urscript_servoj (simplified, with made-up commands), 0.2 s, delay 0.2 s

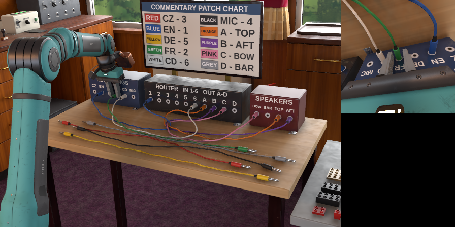R joints -35 20 84 -5 64 19, 758 462 57, 21 6 -98, -29 96 -1, 24. Camera -293 -977 648, 64 68 -36, 71 -70 -5
servoj([-0.6048, 0.3426, 1.4647, -0.0815, 1.1236, 0.3389])
rq_move(198)

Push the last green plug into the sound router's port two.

servoj([-0.6078, 0.3023, 1.4912, -0.0767, 1.1310, 0.3490])
